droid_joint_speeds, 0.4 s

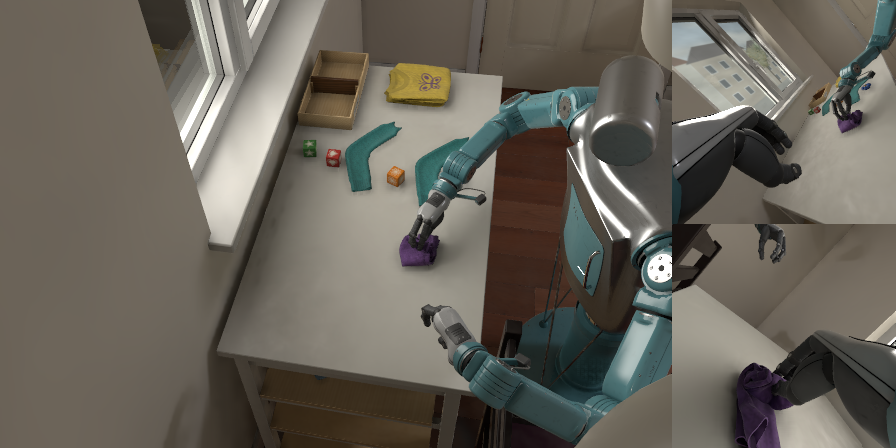R joints 22 50 -32 122 44 -27 3, 496 -139 45, 39 36 -85, 61 58 53, 1, tips 12 35 124, 22 50 126, 3 52 128. L joints 52 44 -10 99 102 -79 -40, 540 222 233, 17 -47 -87, -30 81 -50, 27, tips 15 -26 124, 21 -67 125, 4 -68 125. Torso joints 206. Base. Camera 758 910 1423, -3 -64 -77, -99 12 -6

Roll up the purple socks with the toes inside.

[-0.23, -0.04, 0.11, -0.03, -0.16, 0.21, 0.03, 1.00, 0.000, 0.000, 0.000, 0.000, 0.000, 0.000, 0.000, 0.000, 0.000, 0.00, 0.00, 0.00, 0.00, 0.00, 0.00, 0.00, 0.72, 0.000, 0.000, 0.000, 0.000, 0.000, 0.000, 0.000, 0.000, 0.000, 0.000, 0.000, 0.000, 0.000]
